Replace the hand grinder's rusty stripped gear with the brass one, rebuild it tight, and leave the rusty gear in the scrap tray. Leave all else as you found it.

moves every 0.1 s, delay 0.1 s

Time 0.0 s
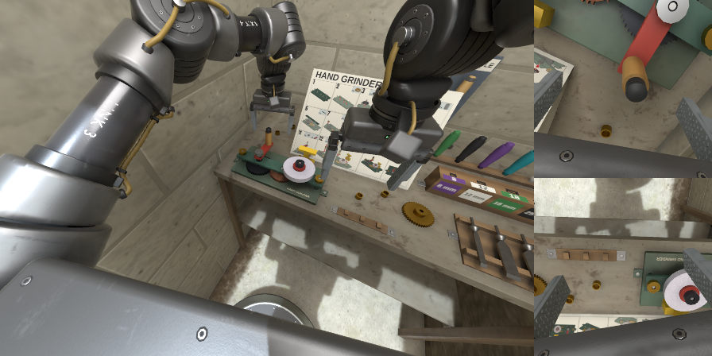C549 R543564305500600500402500522110e590469264 L505591384500600500402500521110e467515333

hold
R500498500 L500498500
R500493500e500493500 L500493500e500493500
R500486500e500485500 L500486500e500485500
R500478500e500478500 L500478500e500478500
R500473499e500476498 L499473499e501476499
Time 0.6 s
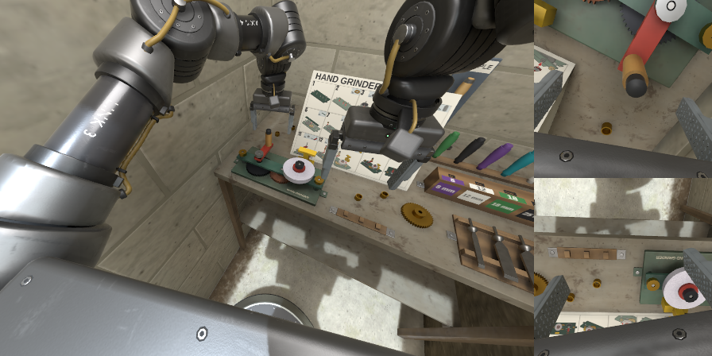C549 R543564305500600500402500522110e590469263 L505591384500600500402500521110e467514333

R500471499e500476497 L500471499e501475499
R500474500e500477498 L500474500e501476499
R500477500e500478500 L500477500e501477500
R500478500e500478501 L500478500e500478500
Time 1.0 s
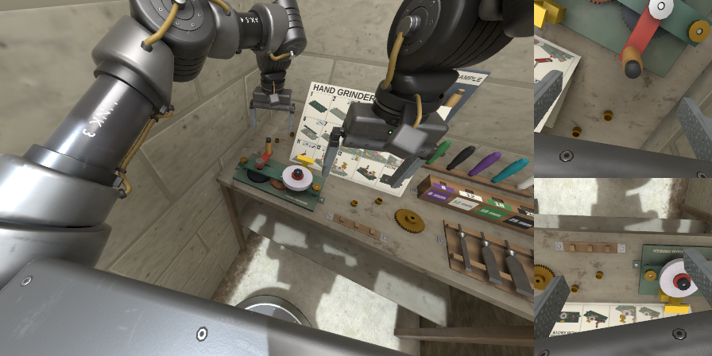C549 R543562305500600500402500522110e590469262 L505589384500600500402500521110e467514332

R500478500e500477501 L500478500e500478500
R500478500e500477501 L500478500e500478500
R500477500e500477500 L500477500e500477500
R500478499e500478500 L500477499e500477500
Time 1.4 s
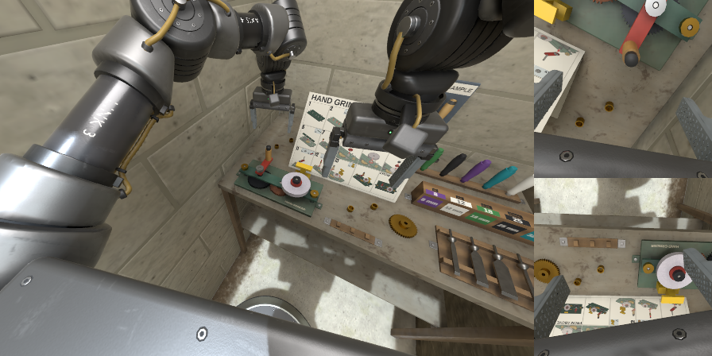C549 R543563305500600500402500522110e590469262 L505589384500600500402500521110e467514332

R500478500e500478500 L500478500e499478500
R499478500e500478500 L500478500e500478500
R499480500e500478501 L500480500e499479501
R500485500e500480504 L500485500e498481502
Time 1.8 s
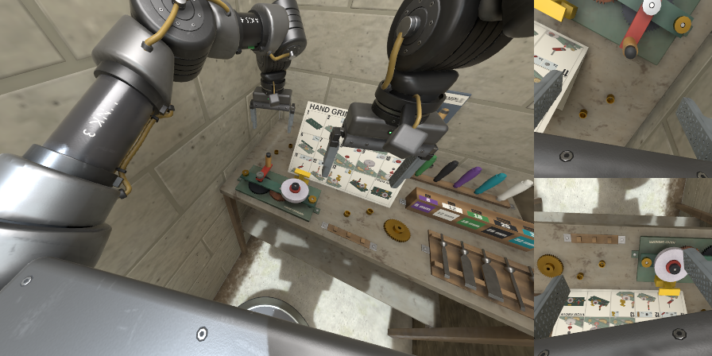C549 R543563305500600500402500522110e590469263 L505589384500600500402500521110e467514332

R500492500e500488504 L500493500
hold
R500500500 L500500500
hold
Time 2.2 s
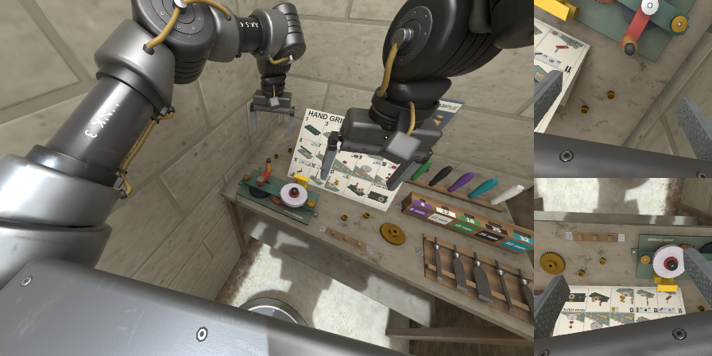C549 R543565305500600500402500522110e590470264 L505591384500600500402500521110e467515333

hold
hold
R492501498500500500460
R482504498500500500460
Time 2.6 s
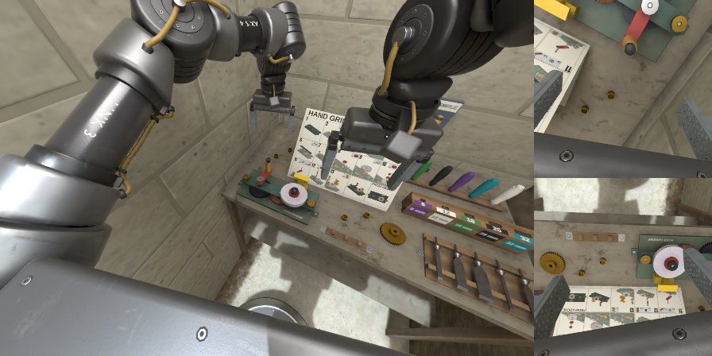C549 R543564305500600500402500522110e590469264 L505591384500600500402500521110e467515333

R466508496500500500460
R452510494500500500460
R441512492500500500460e454502518
R438513492500500500460
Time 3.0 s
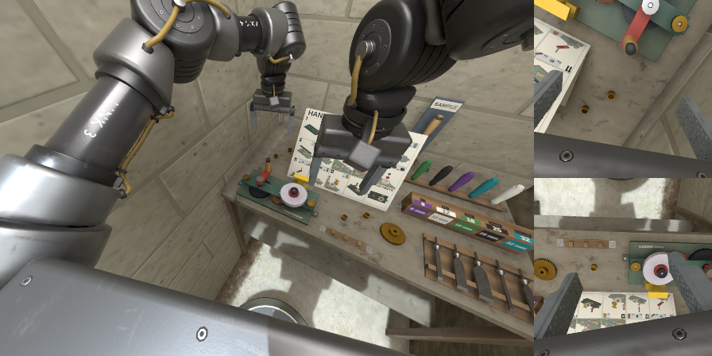C549 R531567303500600500402500522076e581470268 L505591384500600500402500521110e467515333

R439513492
R444512492
R457509494
R472505496
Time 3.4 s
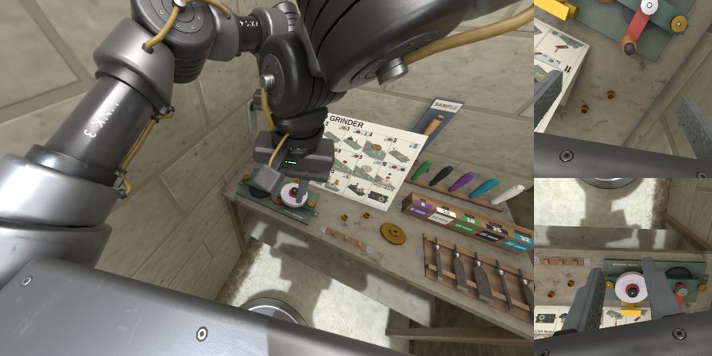C549 R508572300500600500402500522036e562472275 L505591384500600500402500521110e467515333

R487502498
hold
hold
L500500500
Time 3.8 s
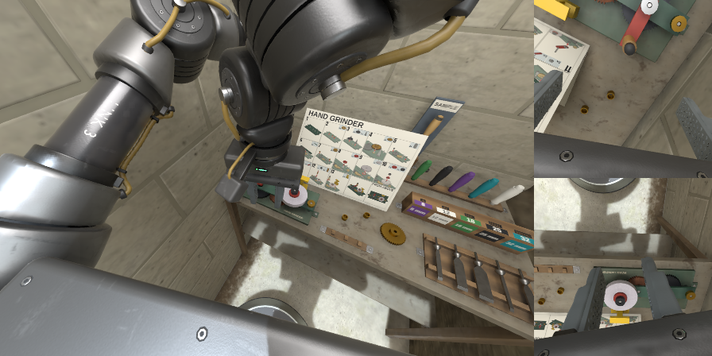C549 R500574299500600500402500522036e556474277 L505591384500600500402500521110e467515333

hold
B498500497
B493500488
B485500475
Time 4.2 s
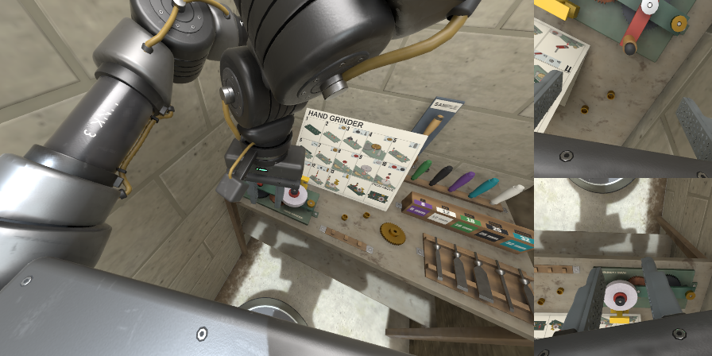C549 R500574299500600500402500522036e556474276 L505591383500600500402500521110e467515333

L502498497 B477501461
R502499496 L503497496 B469501449
B463502439
L501498498 B458503432
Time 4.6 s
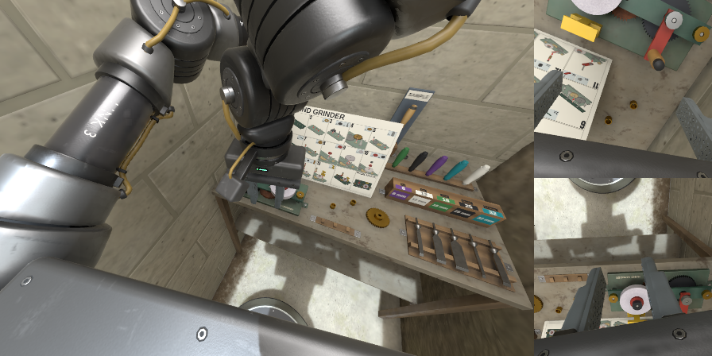C549 R500574299500600500402500522036e556474276 L506591383500600500402500522110e467515332

B455503425
R500499499 L500500499 B453503424
B452504422
B453503423
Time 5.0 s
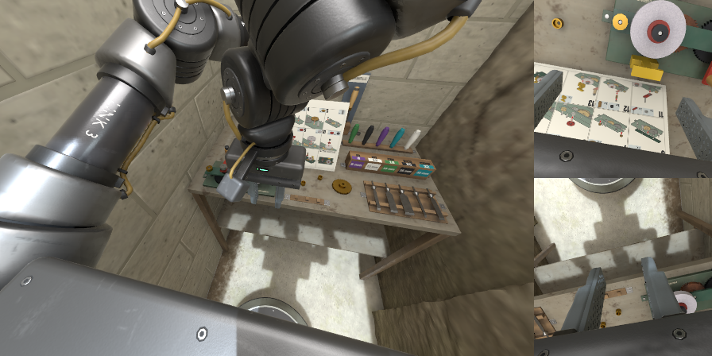C549 R500574299500600500402500522036e556474276 L506591384500600500402500521110e467515332

B456503428
B459503434
B464502441
B470502453
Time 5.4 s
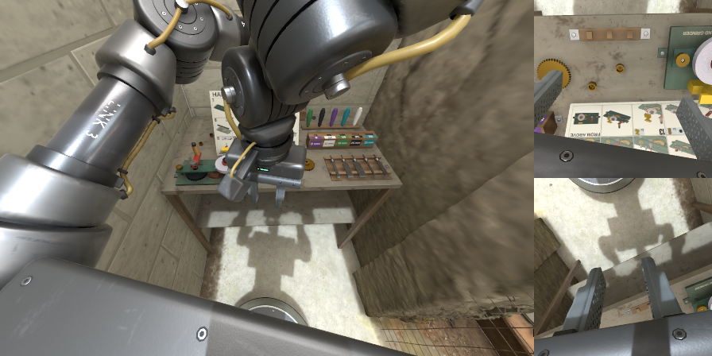C549 R500573299500600500402500522036e556474277 L506591384500600500402500521110e467515333

B478501464
R498501502 L498500501 B486501477
B494501489
R498501503 L497502503 B503501494
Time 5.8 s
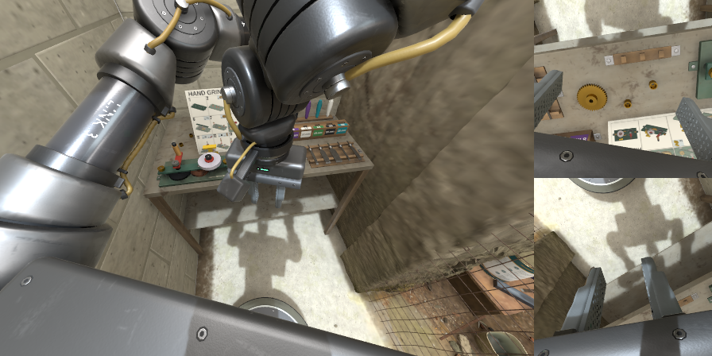C549 R500573300500600501402499522036e556474278 L506591384500600500402500521110e467515334

B514501491
B526500482
B537500472
L505502503 B546499465
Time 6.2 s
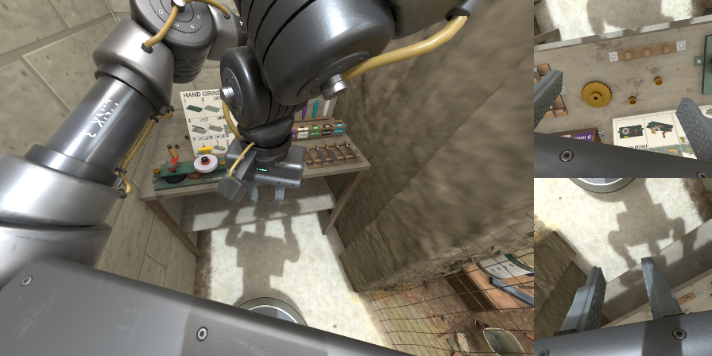C549 R500573300500600501402500522036e557474278 L506591384500600500402500521110e468515334

L504502503 B554498461
B561498456
B566497455
B568497453
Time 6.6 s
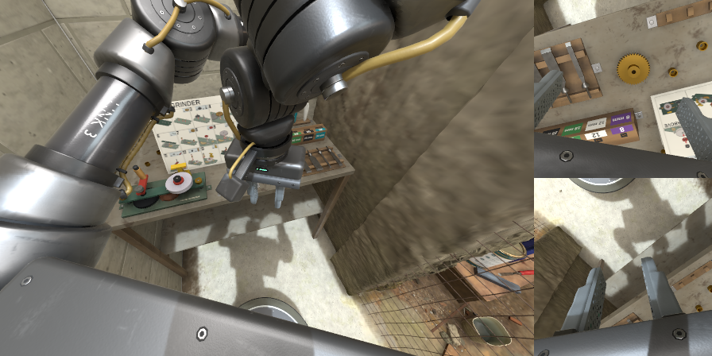C549 R500574299500600500402500522036e556474277 L506591384500600500402500521110e467515333

R501500500 B570497452
B568497455
B566497455
B561497459
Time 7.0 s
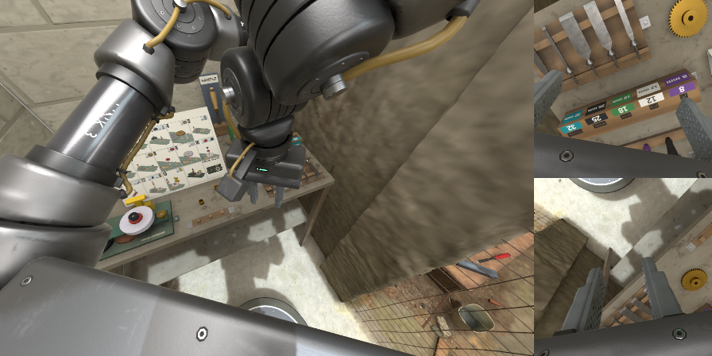C549 R500574299500600500402500522036e556474276 L506591383500600500402500521110e467515332

B554498464
B545498471
B537498476
B526499484
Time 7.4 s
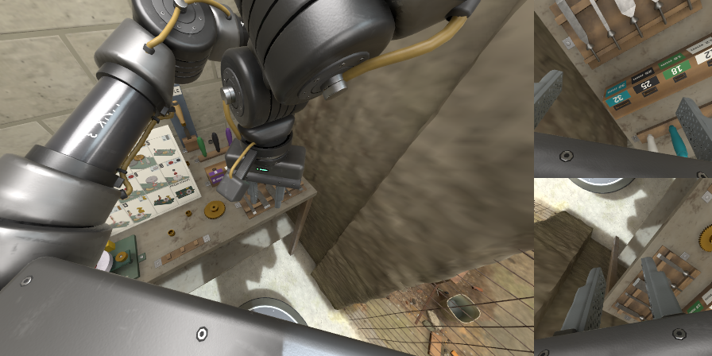C549 R500574299500600500402500522036e555474276 L505591383500600500402500521110e467515332

L498498497 B515499493
hold
hold
hold
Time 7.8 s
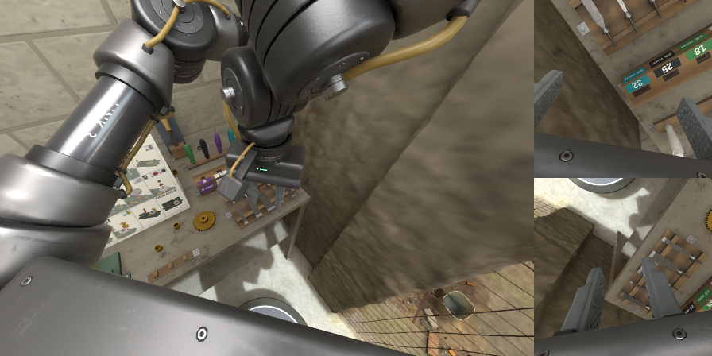C549 R500574299500600500402500522036e555474276 L505591383500600500402500521110e466515332

hold
hold
hold
hold
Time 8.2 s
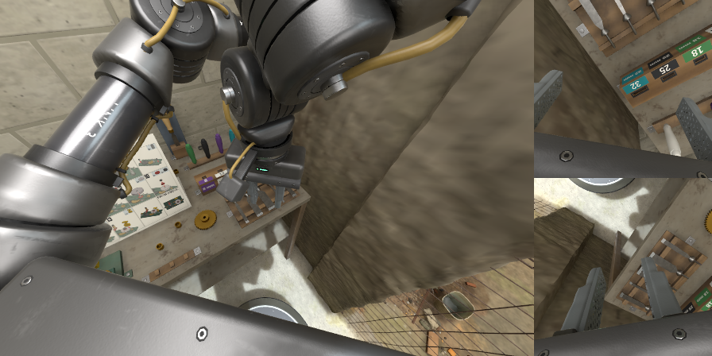C549 R500574299500600500402500522036e556474277 L505591384500600500402500521110e467515333

hold
hold
hold
hold
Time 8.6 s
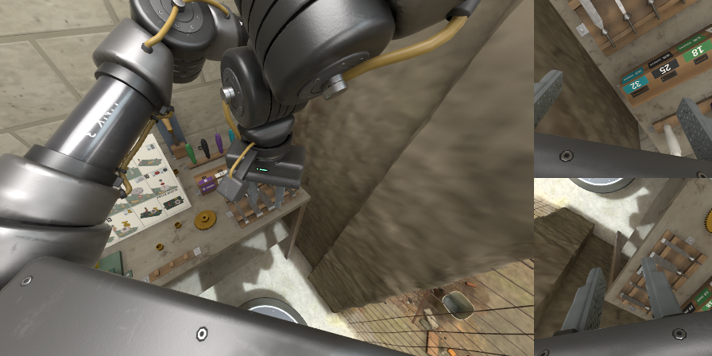C549 R500574299500600500402500522036e556474277 L505591384500600500402500521110e467515333

L498502499501505500460
L495503496501511500460
L490506492503520500460
L486508490504528501460
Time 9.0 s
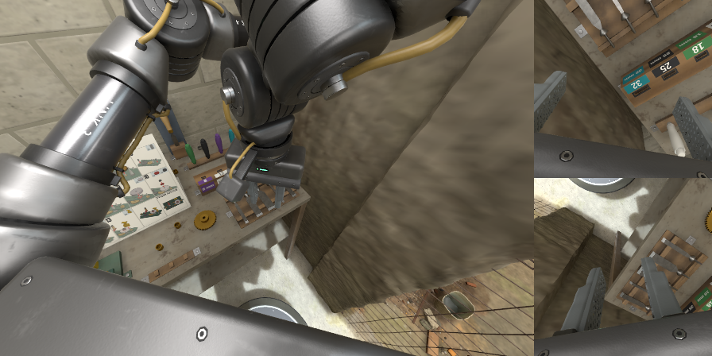C549 R500574299500600500402500522036e555474276 L504592383500600501404500528096e464514333

L483510488505534501464
L483511488505536501500e467488500
L484512487505536501500e468488499
L484511487504536501500e470495501
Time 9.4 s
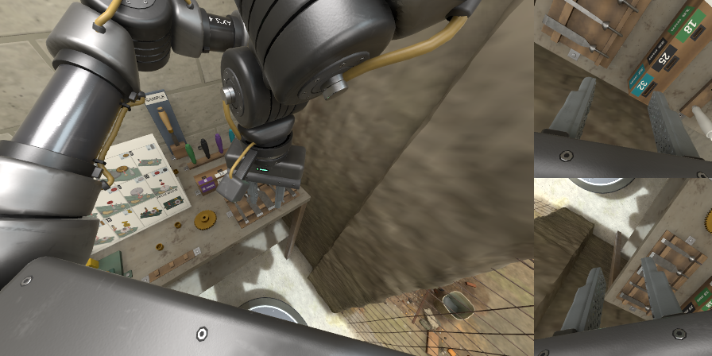C549 R500574299500600500402500522036e556474277 L498596379500600507424496565046e452510334

L484511486503537501500e469501503
L483512487502536501500e471501501
L482512487502536502500e475499500
L483512486501537502500e475504502
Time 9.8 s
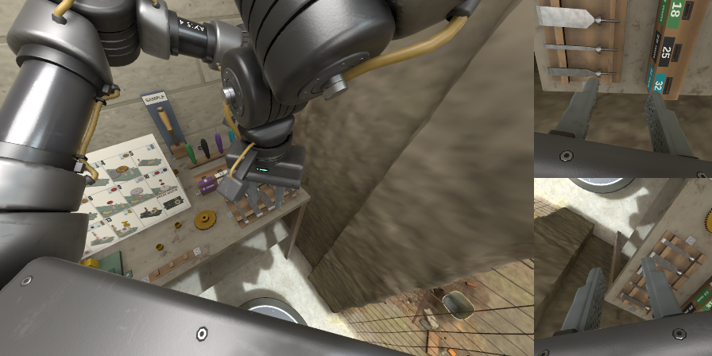C549 R500574299500600500402500522036e556474277 L492600374504599511465491593046e440508335

L484511485499537503500e478506502
L483512485498537503500
L482512485498537504500e484508502
L482512485497537504500
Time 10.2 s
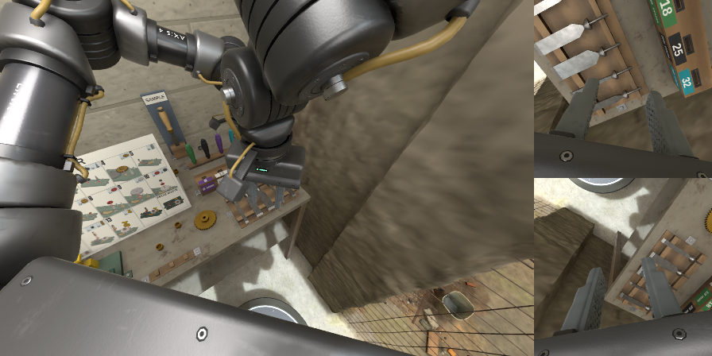C549 R500574299500600500402500522036e556474277 L485605368506599509515491598046e431510335

L483512485497537504500e487509503
L482512485498537504500e487509502
L482512485499537504500
L482512486499537503500
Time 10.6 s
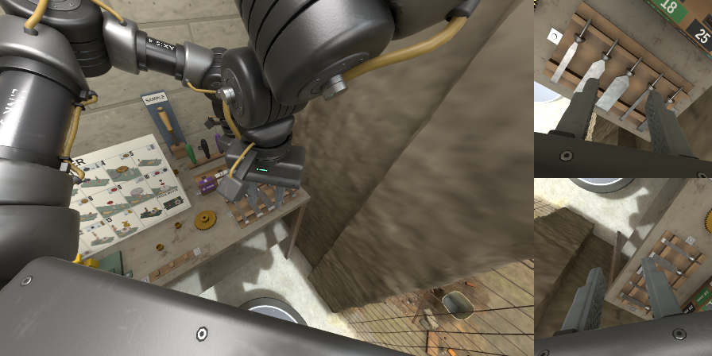C549 R500574299500600500402500522036e556474277 L478610362503600503561496579046e425513336

L483511486499537502500e485509501
L482512486499537502500e483510501
L482512485499537501500
L482512486500537501500e482508499
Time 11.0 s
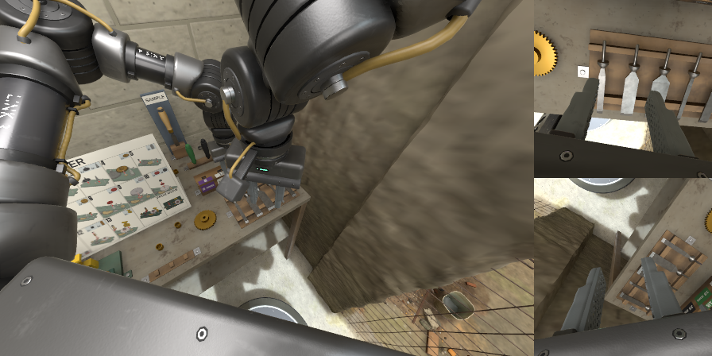C549 R500574299500600500402500522036e556474277 L471615357501600501592499539046e419516336

L483512486500537500500e480512499
L483512486500537500500e483512499
L483511486499537500500e484507497
L483511486500537501500e483510498
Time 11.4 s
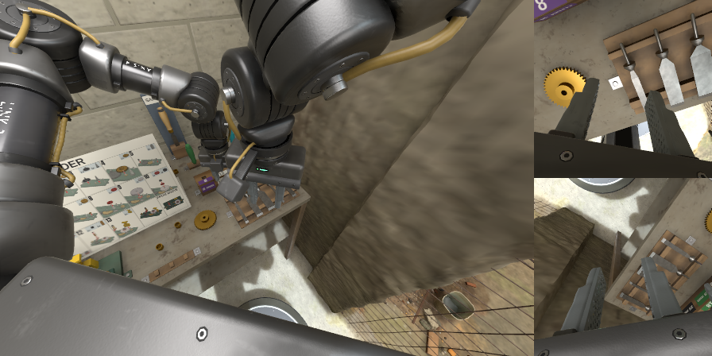C549 R500574299500600500402500522036e556474277 L464620351501600501599499489046e412520336

L483512486500538500500e480515498
L482512486500538500500
L482512486500537500500
L482512486500537500500
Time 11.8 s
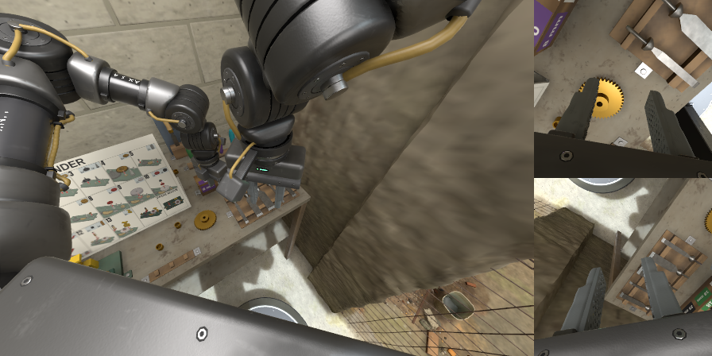C549 R500574299500600500402500522036e556474277 L457624346500600500581500441046e405525335

L483512485500537500500e482517496
L484511486500537500500e480517495
L484511487500536500500
L484511488500533500500
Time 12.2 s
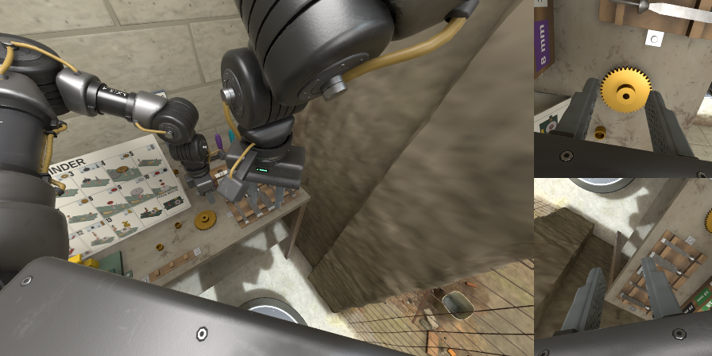C549 R500574299500600500402500522036e556474277 L450629340500600500542500409046e397530333

L488508490500525501500
L492505493500517501500
L497502497500509500500
L499501499
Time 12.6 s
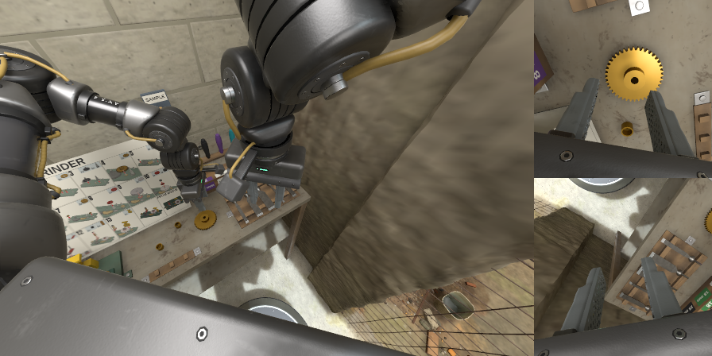C549 R500574299500600500402500522036e556474277 L445632336500600500507500400046e393533332

hold
hold
L500504498
L499510496e498512501
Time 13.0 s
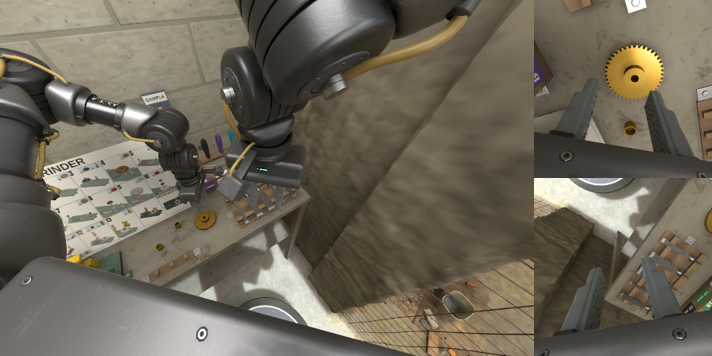C549 R500574299500600500402500522036e556474277 L445633336500600500504500400046e392533331

L497521493e496523502
L495529491e496528502
L494532491
L495531492
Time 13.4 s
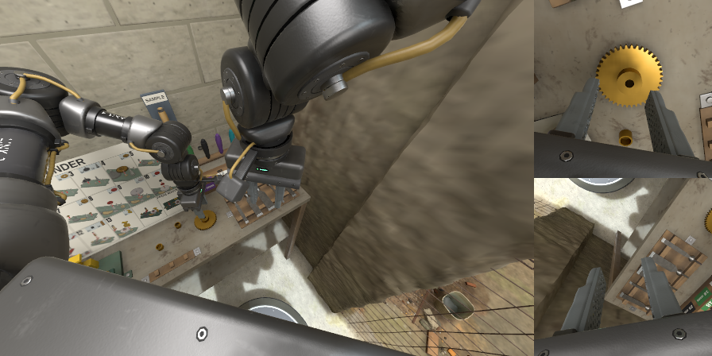C549 R500574299500600500402500522036e556474277 L443642333500600500504500400046e391540332

L497524494
L499518496
L500511498
L500507500
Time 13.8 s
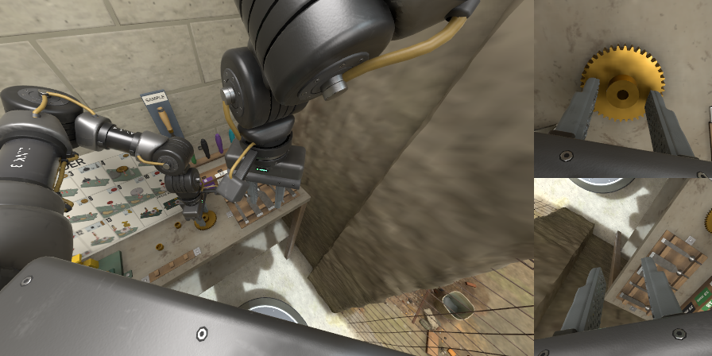C549 R500574299500600500402500522036e556474277 L442651331500600500504500400046e391548332

hold
hold
hold
L501500500500500500460
L501500500500500500460
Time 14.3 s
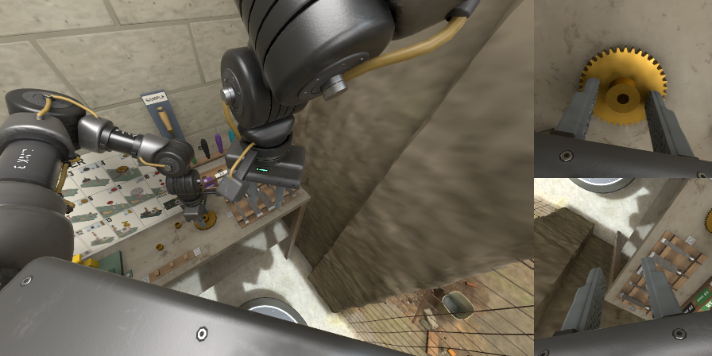C549 R500574299500600500402500522036e556474277 L442652331500600500504500400046e391550332

L500500500500500500460
hold
hold
hold
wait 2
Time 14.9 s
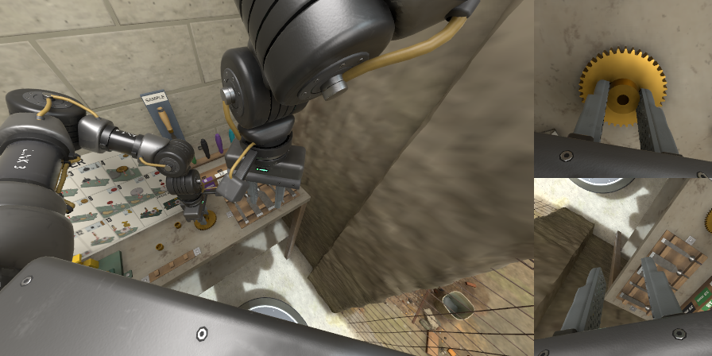C549 R500574299500600500402500522036e556474277 L442652331500600500504500400028e391550332

R500500500500504500500 L500495500
R500500500500510500500 L500489500
R500500500500519500500 L501478500
R501499499500527500500 L503469501
R501499499500532500500 L508459504500501500500
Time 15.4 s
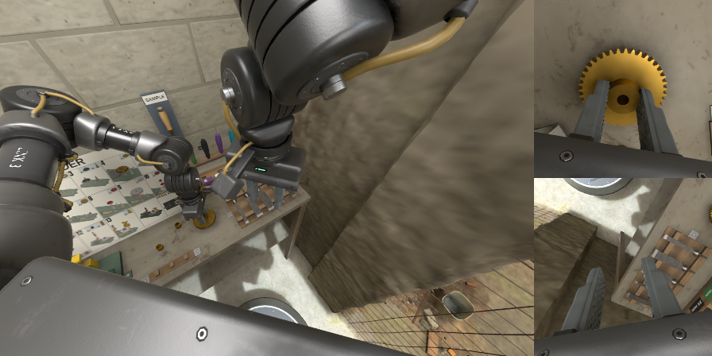C549 R500574299500600500406500534036e556475277 L442648331500600500504500400028e390547332

R501499499500534500500 L514454508e512465501
R500500499500535500500 L521451512500502501500e519463504
R500500500500536500500 L527451516500503501500e523463505
R501500500500536500500 L530450518500503500500e524464503
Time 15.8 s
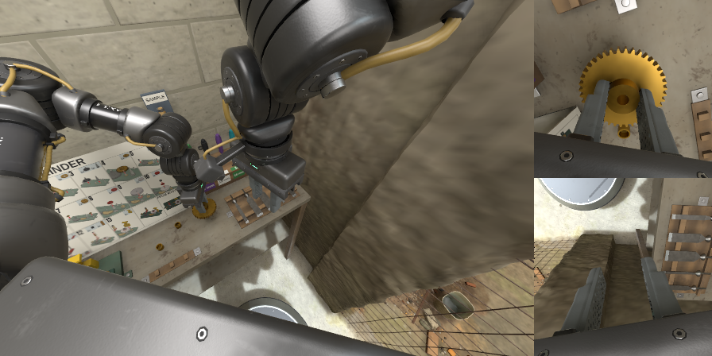C549 R500574299500600500430500572036e558476280 L447632334500600500503500400028e393535332

R501500499500536500500 L530450519500503500500e524464501
R500500499500536500500 L529450518500503500500e524465499
R500500499501535499500 L529450517500503500500e526465497
R500499499501533499500 L528453516501503500500e527460493
